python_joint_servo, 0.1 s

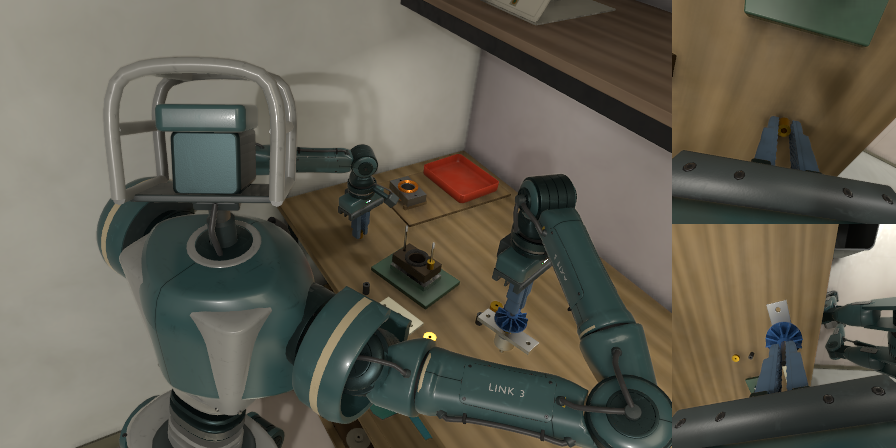R joints 130 77 -103 122 -68 107 -33, 330 -330 270, 0 0 -100, -98 18 0, 7. L joints 79 23 -89 66 82 -83 -57, 569 143 29, 0 0 -100, -98 18 0, 15. Torso joints 373. Base. Camera -349 -486 930, 62 48 -62, 61 -79 1
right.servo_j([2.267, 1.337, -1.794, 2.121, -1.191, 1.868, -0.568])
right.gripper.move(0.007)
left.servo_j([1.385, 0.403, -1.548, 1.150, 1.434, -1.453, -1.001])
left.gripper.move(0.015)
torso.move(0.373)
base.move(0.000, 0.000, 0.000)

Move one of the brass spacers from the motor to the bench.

right.servo_j([2.268, 1.336, -1.793, 2.120, -1.188, 1.870, -0.567])
right.gripper.move(0.000)
left.servo_j([1.371, 0.400, -1.551, 1.141, 1.425, -1.439, -1.004])
left.gripper.move(0.010)
